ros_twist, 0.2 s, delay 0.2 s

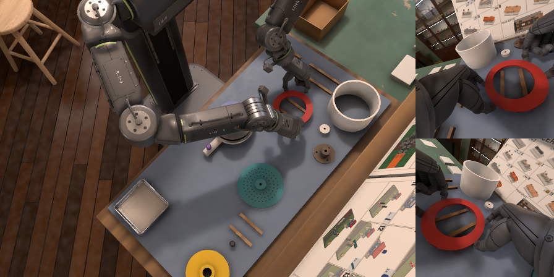R 573 -10 886, -15 25 -96, 87 50 0, 26, tips 11 13 105, 12 66 105, 6 37 62, -8 34 55, -18 32 50. L 514 92 886, 15 -25 -96, -86 -51 0, 27, tips 11 -12 104, 12 -66 105, 5 -37 62, -8 -34 56, -18 -33 50. Base. Camera 775 -426 1904, -33 20 -92, 72 68 -11

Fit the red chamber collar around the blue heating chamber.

right_twist: {linear: {x: -0.004, y: -0.003, z: 0.199}, angular: {x: 0.00, y: 0.00, z: 0.00}}
right_gripper: {position: 0.026}
right_thumb: {thumb_x: 0.006, thumb_y: -0.001, thumb_z: -0.001}
right_index: {index_x: 0.005, index_y: -0.001, index_z: -0.001}
right_middle: {middle_x: 0.000, middle_y: 0.000, middle_z: 0.000}
right_ring: {ring_x: 0.000, ring_y: 0.000, ring_z: 0.000}
right_little: {little_x: 0.000, little_y: 0.000, little_z: 0.000}
left_twist: {linear: {x: -0.002, y: -0.006, z: 0.199}, angular: {x: 0.01, y: 0.01, z: -0.03}}
left_gripper: {position: 0.025}
left_thumb: {thumb_x: 0.000, thumb_y: 0.000, thumb_z: 0.000}
left_index: {index_x: 0.000, index_y: 0.000, index_z: 0.000}
left_middle: {middle_x: 0.000, middle_y: 0.000, middle_z: 0.000}
left_ring: {ring_x: 0.000, ring_y: 0.000, ring_z: 0.000}
left_little: {little_x: 0.000, little_y: 0.000, little_z: 0.000}
cmd_vel: {linear: {x: 0.000, y: 0.000}, angular: {z: 0.00}}
